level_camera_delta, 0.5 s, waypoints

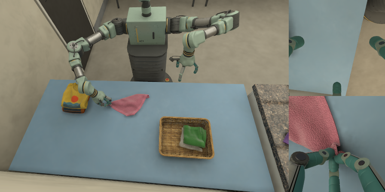R -336 998 514, 37 93 -3, -92 37 -10, 3, tips 0 -13 145, -3 4 144, -11 0 144. L 199 790 615, -1 100 -7, -51 6 86, 120, tips 0 68 146, 59 -34 146, -59 -34 146. Base. Camera 1835, -6 87 49, 100 7 0

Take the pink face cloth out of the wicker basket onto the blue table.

R540500486500500500533t500528481i471477465m534487471 L500500500500500500501t500500501i500500501m500500501 B492467499
